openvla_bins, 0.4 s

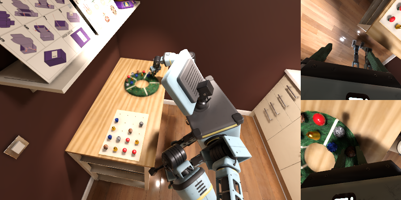R 38 -286 1545, -15 47 87, 89 -32 32, 30. L 82 352 677, -3 68 73, -18 -73 66, 110. Base. Camera 1837, 3 -68 -73

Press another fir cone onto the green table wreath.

128 138 139 128 128 128 47 128 128 128 128 128 128 255 128 128 128
